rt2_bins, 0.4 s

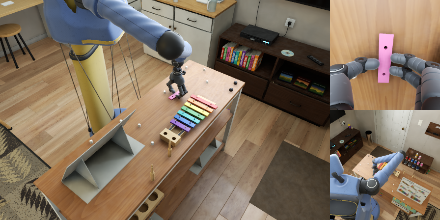R 542 -166 9, 0 -1 -100, 83 -56 1, 21, tips 0 -23 158, 15 20 160, -15 20 159. Base. Camera 701 -1465 1131, -13 71 -70, 98 18 1

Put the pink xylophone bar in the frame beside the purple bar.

0 126 109 154 128 128 107 245 128 130 128 128 127 129 128 126 128 128 128 128
